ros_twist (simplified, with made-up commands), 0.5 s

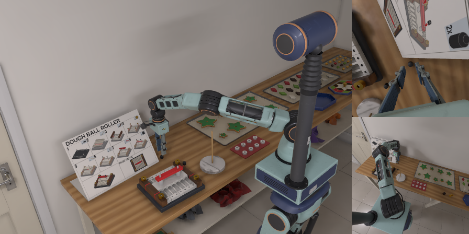R 642 258 59, 0 0 -100, 99 -11 0, 33. Base. Camera -659 1147 1210, 68 -52 -52, -64 -77 -6

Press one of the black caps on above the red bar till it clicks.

twist: {linear: {x: 0.001, y: 0.002, z: -0.026}, angular: {x: 0.00, y: 0.00, z: 0.00}}
gripper: {position: 0.033}
cmd_vel: {linear: {x: 0.000, y: 0.000}, angular: {z: 0.000}}
